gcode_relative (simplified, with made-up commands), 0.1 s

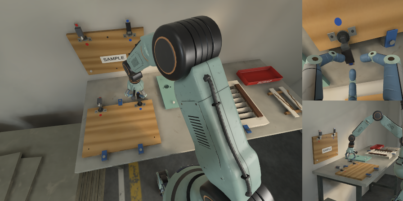R 520 205 54, 12 2 -99, 68 73 10, 41, tips 0 -28 133, 25 14 133, -25 14 133. Base. Camera 42 198 679, 55 -10 -83, -17 -98 0

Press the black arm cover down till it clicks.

G91 G1 X1.6 Y4.1 Z-0.8 A-0.1 B-0.5 C3.6 S40.6
